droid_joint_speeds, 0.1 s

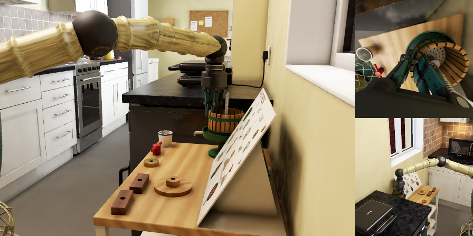R joints 112 -7 61 48 -54 -83 -2, 900 210 156, 1 0 -100, 76 -65 1, 13. Torso joints 422. Camera 760 -982 400, 1 98 -22, 100 0 1

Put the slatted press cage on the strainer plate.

[-0.01, 0.00, -0.01, 0.01, 0.00, 0.02, 0.00, 0.94, -0.002]
